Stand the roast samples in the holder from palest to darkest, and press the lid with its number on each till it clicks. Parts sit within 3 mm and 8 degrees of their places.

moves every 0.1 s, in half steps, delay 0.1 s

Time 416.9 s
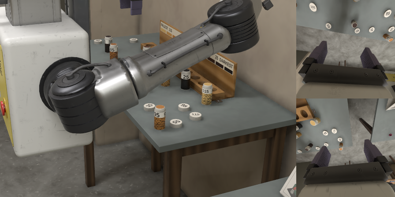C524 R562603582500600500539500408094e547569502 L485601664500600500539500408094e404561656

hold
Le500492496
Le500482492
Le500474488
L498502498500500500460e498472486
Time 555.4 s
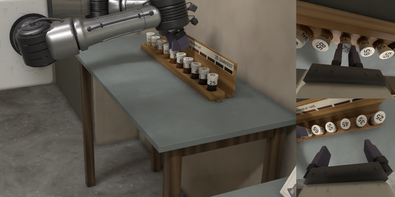C524 R529633668540590517539500408094e515580580 L528654717500600500539500408020e448613730

hold
L498488500500500500540
L494474498502500500540
L480462492502500500540
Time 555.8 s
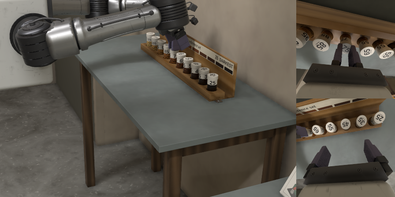C524 R529632668540590517539500408094e515580580 L528652717500600500539500408020e447612730

L464458484500500500540e474482528
L444456478498500500540e464482538
L432452473500500500540
L436454473500500502540
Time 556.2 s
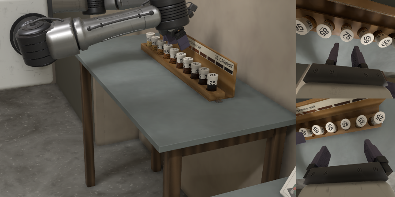C524 R529633668540590517539500408094e515580580 L520643714501600500539500408046e440609737

L448456478500500502540
L468462486498500502535
L484468494e492478508
L496482498e500480502
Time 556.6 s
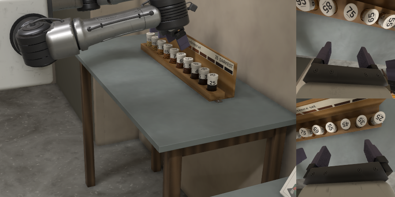C524 R529632668540590517539500408094e515580580 L510635710500600500539500408082e437606741

L500494498500500500500e498488502
hold
hold
hold
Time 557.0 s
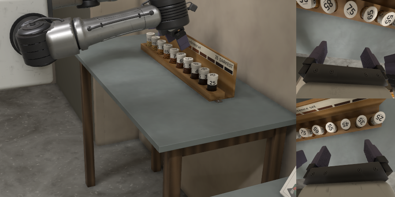C524 R529633668540590517539500408094e515580580 L510633709500600500539500408094e436604741

hold
L500500500
hold
hold
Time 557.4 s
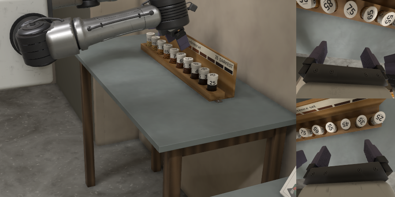C524 R529633668540590517539500408094e515580580 L510633709500600500539500408094e436604741

hold
hold
hold
hold
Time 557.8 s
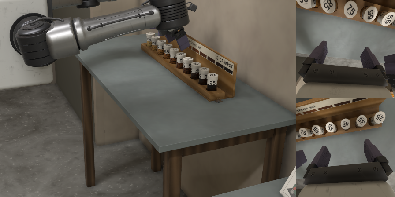C524 R529632668540590517539500408094e515580580 L510633709500600500539500408094e436604741

done
